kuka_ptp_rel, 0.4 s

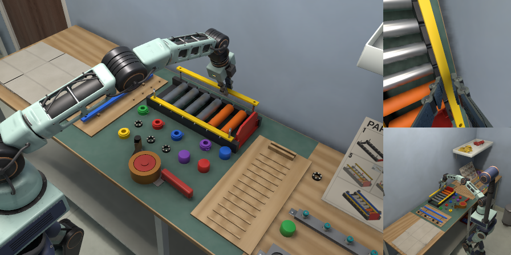R joints 20 68 22 39 -17 52 82, 815 -154 123, 40 0 -92, 92 1 40, 20. Torso joints 371. Base. Camera -100 -663 924, 57 42 -70, 61 -79 2

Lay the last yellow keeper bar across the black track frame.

PTP_REL {A1 0.20, A2 -0.06, A3 -0.21, A4 1.60, A5 0.00, A6 -1.50, A7 0.20}
GRIP(0.0)
